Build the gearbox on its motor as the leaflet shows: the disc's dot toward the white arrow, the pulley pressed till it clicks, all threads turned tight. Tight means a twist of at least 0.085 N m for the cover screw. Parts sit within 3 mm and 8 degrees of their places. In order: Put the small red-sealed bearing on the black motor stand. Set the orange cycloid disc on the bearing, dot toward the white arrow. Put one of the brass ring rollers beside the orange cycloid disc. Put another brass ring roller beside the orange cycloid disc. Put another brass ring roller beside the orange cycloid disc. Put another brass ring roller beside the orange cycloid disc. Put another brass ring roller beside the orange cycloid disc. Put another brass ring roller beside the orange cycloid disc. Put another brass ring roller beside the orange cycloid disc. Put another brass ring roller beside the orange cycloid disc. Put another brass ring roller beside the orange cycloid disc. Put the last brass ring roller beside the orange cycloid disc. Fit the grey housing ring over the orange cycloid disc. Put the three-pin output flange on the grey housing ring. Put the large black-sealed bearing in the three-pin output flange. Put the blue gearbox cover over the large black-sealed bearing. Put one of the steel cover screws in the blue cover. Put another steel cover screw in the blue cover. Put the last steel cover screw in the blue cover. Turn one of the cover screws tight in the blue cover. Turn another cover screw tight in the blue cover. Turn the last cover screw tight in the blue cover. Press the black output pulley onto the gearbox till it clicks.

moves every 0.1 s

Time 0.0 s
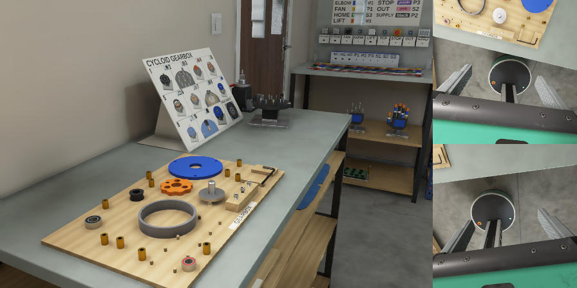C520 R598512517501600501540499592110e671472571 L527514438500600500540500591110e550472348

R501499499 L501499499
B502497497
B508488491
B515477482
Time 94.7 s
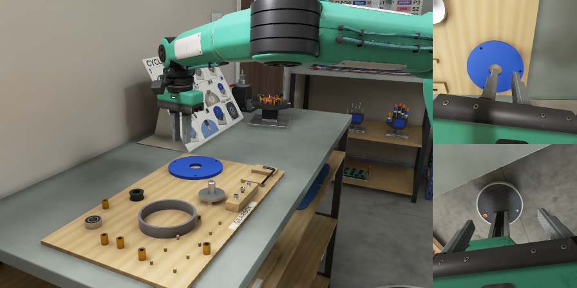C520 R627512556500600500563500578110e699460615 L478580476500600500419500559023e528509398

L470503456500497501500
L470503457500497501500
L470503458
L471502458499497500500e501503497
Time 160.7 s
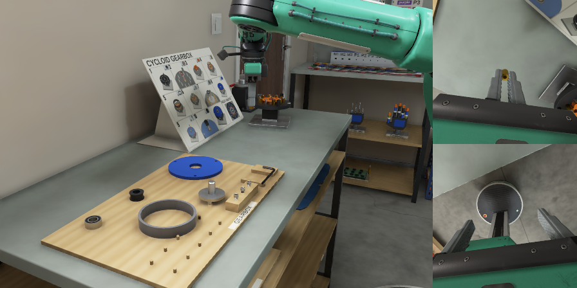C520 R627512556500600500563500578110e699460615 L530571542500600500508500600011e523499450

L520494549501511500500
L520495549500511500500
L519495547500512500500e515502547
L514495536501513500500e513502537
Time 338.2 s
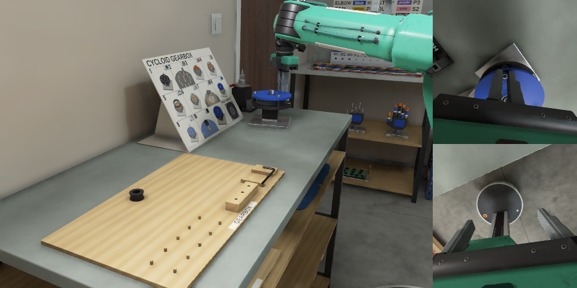C520 R627512557500600500563500578110e699460614 L564574606500600501533501406009e554510512

L501499498499559500500
L501499498500559500500
L501499498500558500500
L501499498500559500500
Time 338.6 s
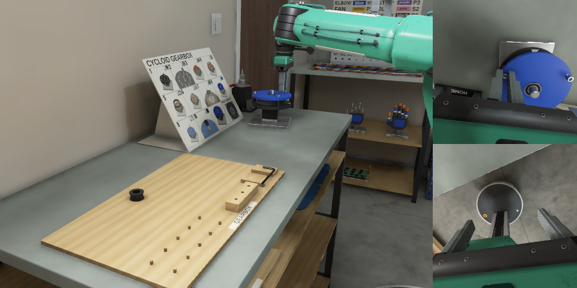C520 R627512557500600500563500578110e699460614 L564574606500600500449500414009e554512512

L501499498500559500500
L501499498500559500500
L501499498500559500500
L501499498499559500500
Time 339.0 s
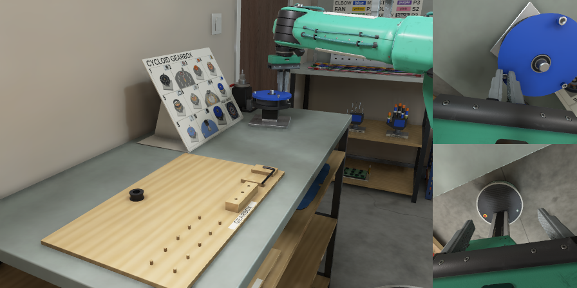C520 R627512557500600500563500578110e699460614 L564574606500600501401500485009e554514512

L501499498499560500500
L501499498500559500500
L501500498500558500500
L501500498500559500500
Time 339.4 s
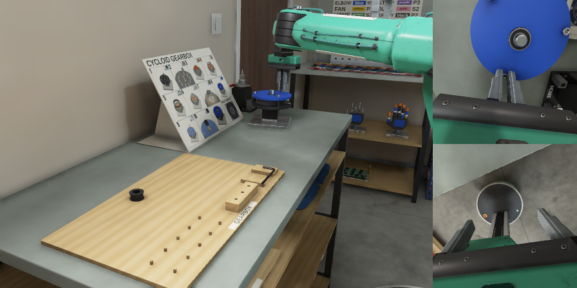C520 R627512557500600500563500578110e699460614 L564574606500600501426499567009e554515512

L501500498500560500500
L501500498499559500500
L501500498499559500500
L501500498499559500500
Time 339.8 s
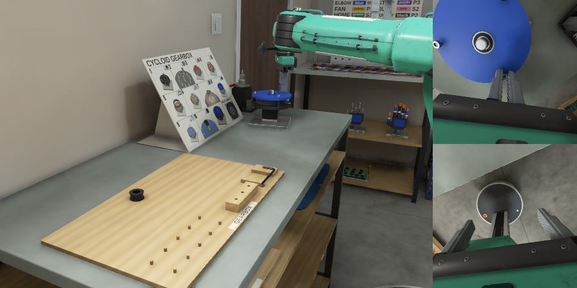C520 R627512557500600500563500578110e699460614 L564574606500600500507500600009e554516512

L501500498500558500500
L501500498500559500500
L501500498499559500500
L501500498499559500500
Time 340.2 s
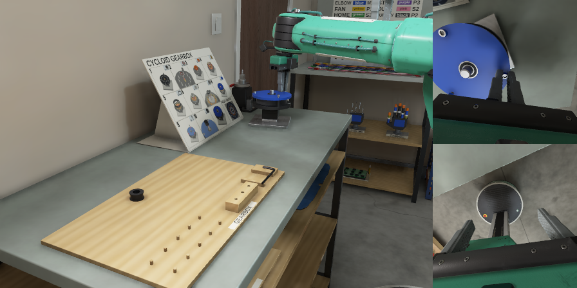C520 R627512557500600500563500578110e699460614 L564574606500600501581500558009e553517512

L501500498499554500500
L501500498500534500500
L501500498500512500500
hold
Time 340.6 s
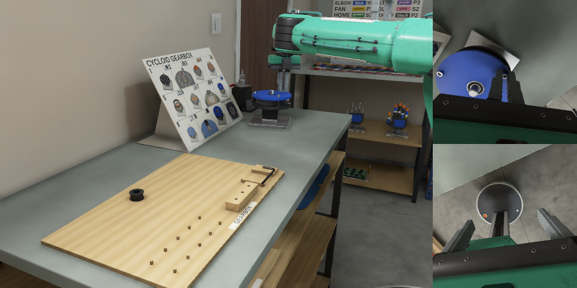C520 R627512557500600500563500578110e699460614 L564574606500600501600500510009e553517512

hold
L501500498500475500510
L501499498500451499507
L501499498500441499500
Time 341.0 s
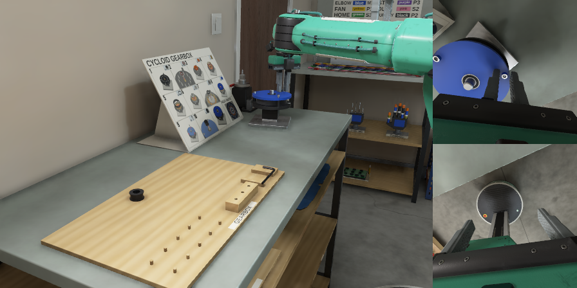C520 R627512557500600500563500578110e699460614 L564575605500600500590500544016e554517512

L500498498500441500500
L500498499500441500500
L500498499501441500500
L500499498501441500500
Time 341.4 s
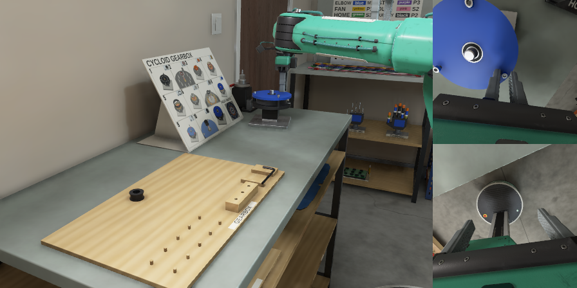C520 R627512557500600500563500578110e699460614 L564574606500600500523500597016e554517512

L499499498500442500500
L500499499500441500500e503497501
L501499499501441500500
L500498498501441500500
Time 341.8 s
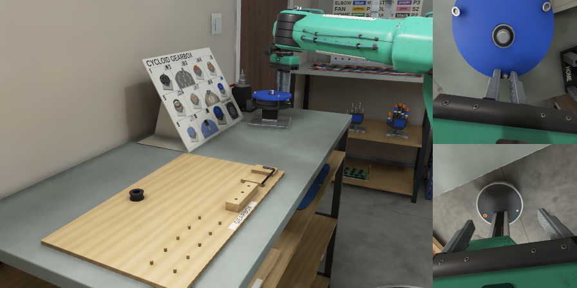C520 R627512557500600500563500578110e699460614 L564574606500600500440500580016e554515512

L500499498500441500500
L500499498500441500500
L501499499500441500500
L500499499501441500500
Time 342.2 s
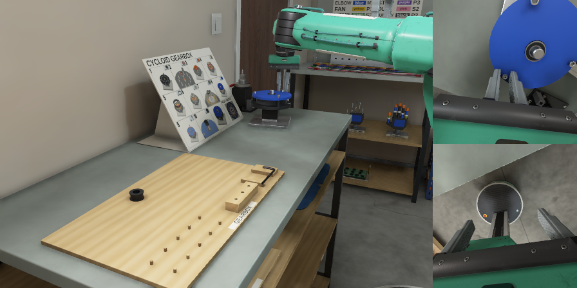C520 R627512557500600500563500578110e699460614 L564574606500600500400500503016e554514512

L500499498501442500500
L500499498500441500500
L500498498500441500500
L501498499500441500500
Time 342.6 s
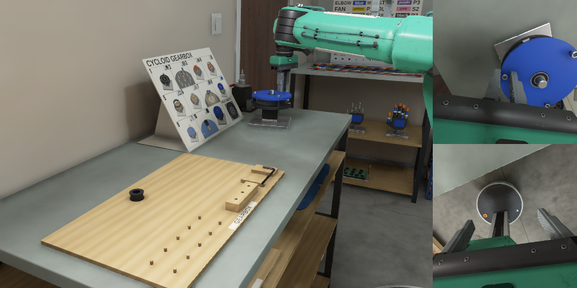C520 R627512557500600500563500578110e699460614 L564574605500600500434500425016e554513512

L500498499501441500500e503495503
L500499498501441500500
L500499498500440500500
L500499498500441500500
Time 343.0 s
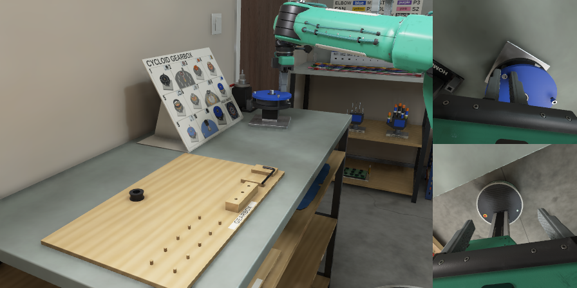C520 R627512557500600500563500578110e699460614 L564574605500600500517500401016e554511512

L500499498500442500500
L500498498501441500500
L500499499501445500500
L500499498500466500500
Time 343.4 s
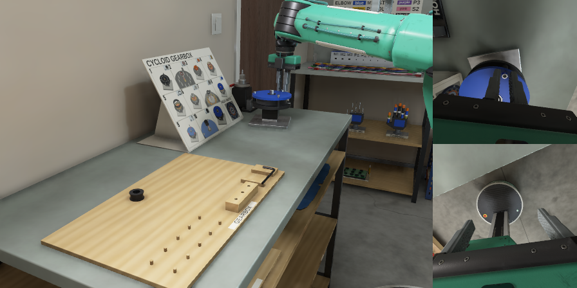C520 R627512557500600500563500578110e699460614 L564574606499600501585501448016e555509512

L501499498500491499484
L501499498500523499500
L500499498500547500500
L501499498500558500500
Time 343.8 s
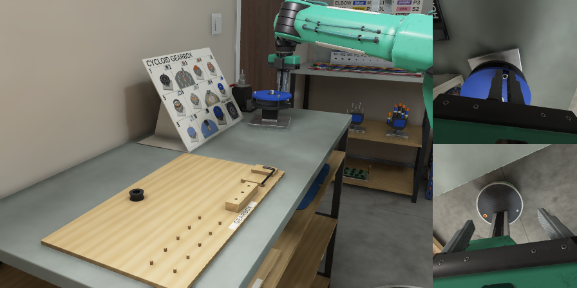C520 R627512557500600500563500578110e699460614 L564574606500600501570500429009e555510512

L501499498500559501500
L501499498500558501500
L501500498499559500500
L501500498499559500500
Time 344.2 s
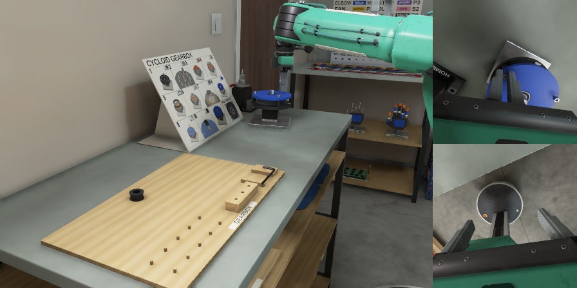C520 R627512557500600500563500578110e699460614 L564574606500600500489500401009e554512512

L501500498500559500500
L501500498500559500500
L501500498500559500500
L501500498500559500500
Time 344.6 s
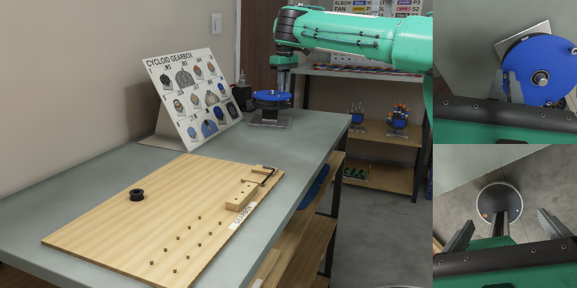C520 R627512557500600500563500578110e699460614 L564574606500600501416500445009e554513512

L501500498499559500500
L501500498499560500500
L501500498500560500500
L501500498500559500500
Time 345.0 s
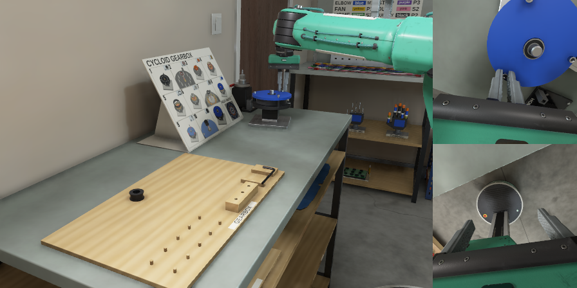C520 R627512557500600500563500578110e699460614 L564574606500600501405500531009e554515512

L501500498500558500500
L501500498499559500500
L501500498499559500500
L501500498500560500500
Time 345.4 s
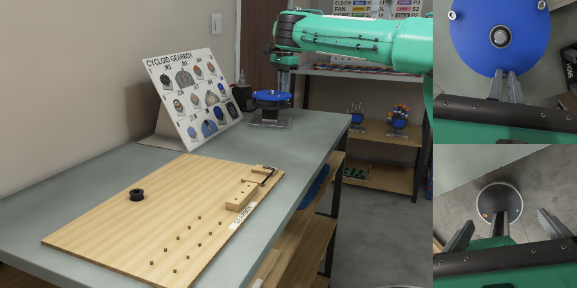C520 R627512557500600500563500578110e699460614 L564574606500600500464500593009e554516512

L501500498500556500500
L501500498499543500500
L501500498499528500500
L500499498501487500500
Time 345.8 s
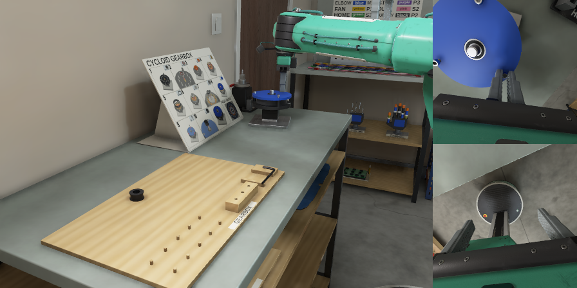C520 R627512557500600500563500578110e699460614 L564574606500600500526500596009e554516512

hold
hold
hold
hold
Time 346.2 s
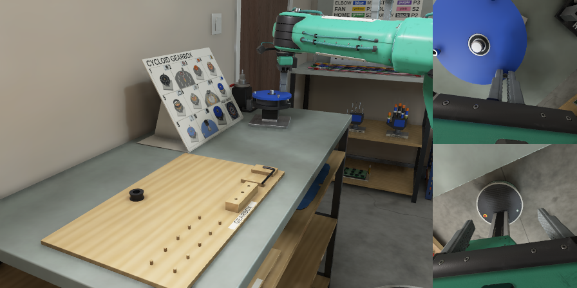C520 R627512557500600500563500578110e699460614 L564574606500600501507499600009e553516512

L499499498500513500500
L499499498500527500500
L500499498500533501500
L500499498500534501500
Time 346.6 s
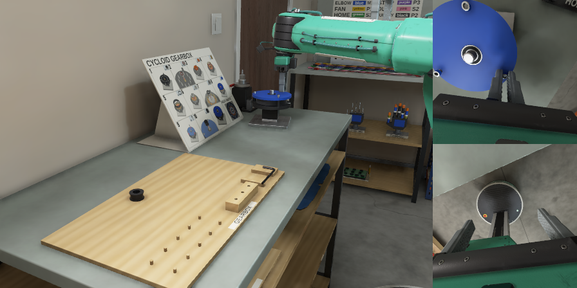C520 R627512557500600500563500578110e699460614 L564574606500600501544499590009e553517512

L501499498499534501500
L501499498499533500500
L500499498500533500500
L500499498500533500500
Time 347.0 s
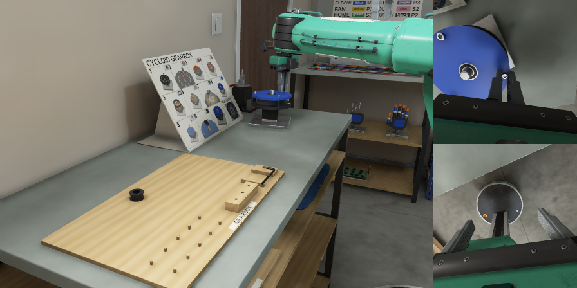C520 R627512557500600500563500578110e699460614 L564574606500600501582499558009e553517512

L500499498500533500500
L500499498500533501500
L500499499500534501500
L500499499499531500500
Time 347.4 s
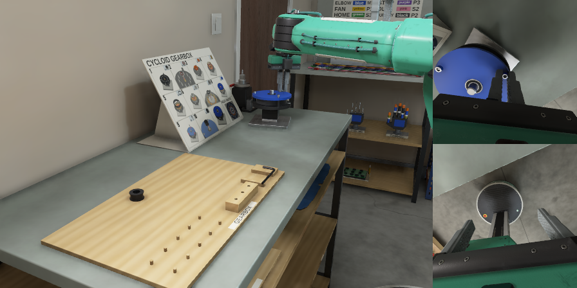C520 R627512557500600500563500578110e699460614 L564574606500600501599500512009e553517512

L501499498500520500500
hold
hold
hold
L501499498500500500510
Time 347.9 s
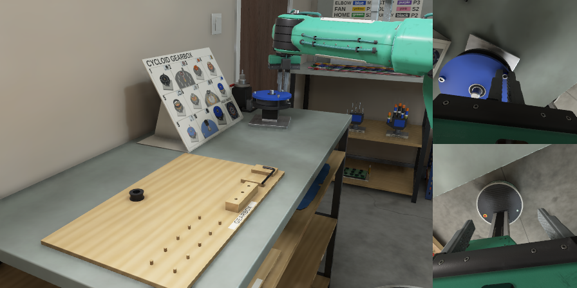C520 R627512557500600500563500578110e699460614 L564574606500600501600500500009e553517512

L501499498500500500509
hold
hold
L500498499500497500500
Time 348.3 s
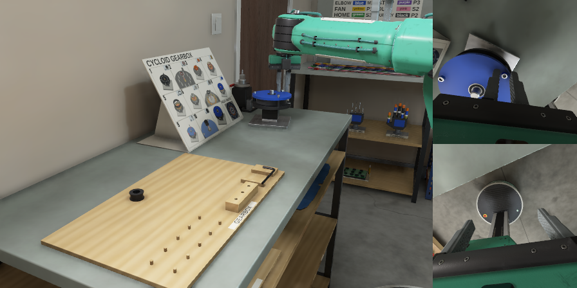C520 R627512557500600500563500578110e699460614 L564574606500600501600500500018e553517512

L500497499500493500500
L500495498500485500500
L500493498500473500500
L500490497500462500500
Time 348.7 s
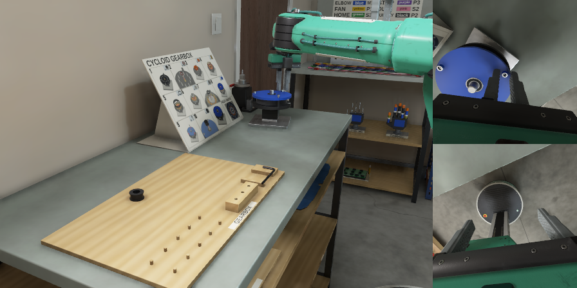C520 R627512557500600500563500578110e699460614 L564573606499600501597500524018e553516512

L500488496500453499500
L499489495500448499500
L499493494500445500500
L499497492500444500500
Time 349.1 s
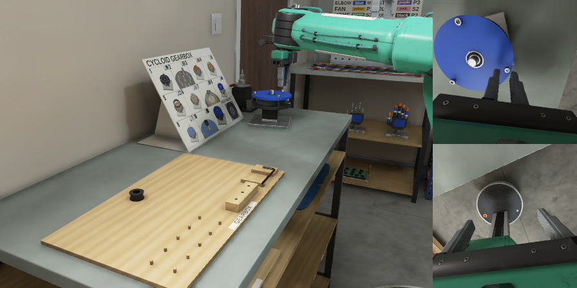C520 R627512557500600500563500578110e699460614 L564569604500600500555500584018e553514511

L498499490500445500500
L497499489500446500500
L497499488500445500500
L497499488500445500500
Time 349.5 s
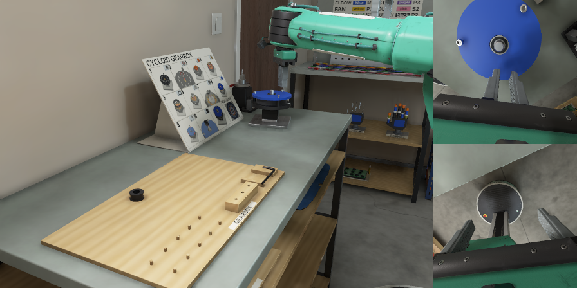C520 R627512557500600500563500578110e699460614 L563569600500600500475500597018e549513508

L497500488501445500500
L498500488501445500500
L497499488500445500500e494494493
L498499488500445500500
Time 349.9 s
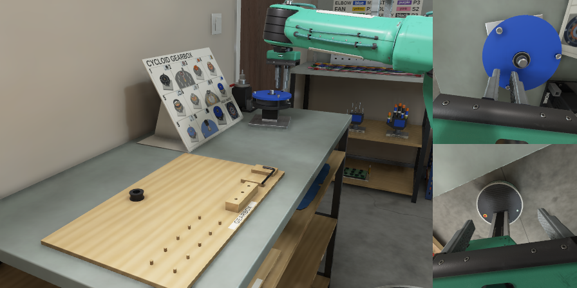C520 R627512557500600500563500578110e699460614 L561569596500600500412500547018e545511503

L498499488500445500500
L498499488500445500500
L497499488500446500500
L497499488500445500500
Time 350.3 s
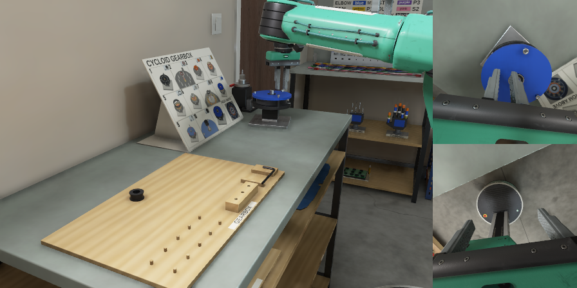C520 R627512557500600500563500578110e699460614 L560569591500600500406500467018e542509499

L497499488500445500500
L497499488500445500500
L498500488500446500500
L497500488500446500500
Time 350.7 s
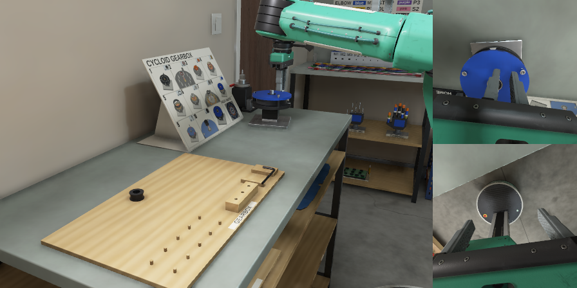C520 R627512557500600500563500578110e699460614 L559570586500600500460500408018e539506495

L498499488500445500500
L498499488500445500500
L497499489500446500500e498491495
L498499489499451500500
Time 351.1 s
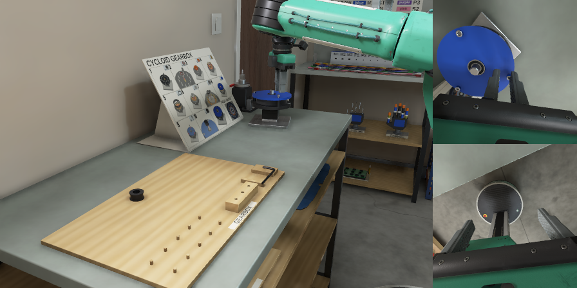C520 R627512557500600500563500578110e699460614 L558570582500600500540500408018e537503491

L498499491500459500500
L498499493500469500500
L499499495500481500500
L500499497500490500500
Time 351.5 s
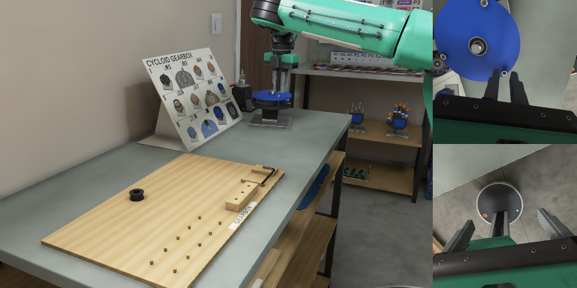C520 R627512557500600500563500578110e699460614 L557570579500600500577500436018e537500489

hold
hold
hold
L500503498
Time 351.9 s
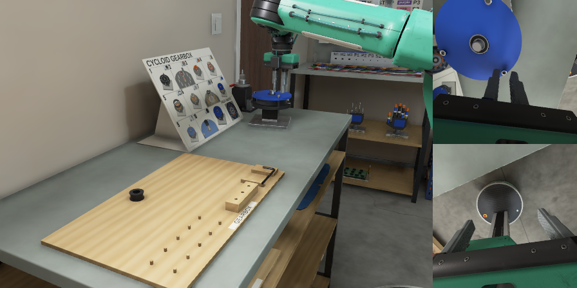C520 R627512557500600500563500578110e699460614 L557570579500600500579500439018e537500489

L500505498
L500506499
L500505499
L500503499
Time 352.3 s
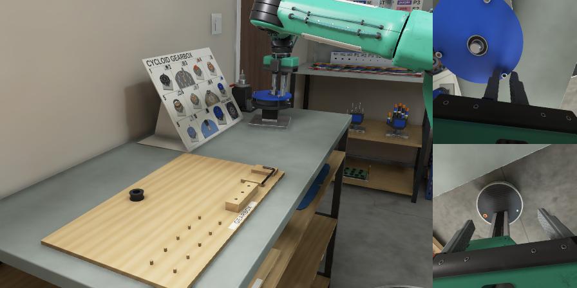C520 R627512557500600500563500578110e699460614 L557573579500600500579500439018e536502489

hold
hold
L500499498500524500482
L500499499500548500500
